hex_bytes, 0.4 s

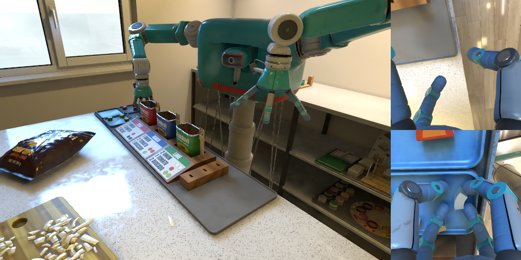R -237 426 1119, 0 100 -1, 98 -1 -17, 28, tips 0 -21 123, 20 0 123, 0 20 123, -21 0 123. L 195 240 613, -4 100 1, 33 0 94, 40, tips 0 26 123, 95 0 110, 0 -26 123, -96 0 109. Base. Camera 449, 1 42 91, 100 -2 0

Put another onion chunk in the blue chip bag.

800800800800800800E6880085C8027A480080980079A803866800804800800800800800800AF8800800800800800800800800800800800800800800800
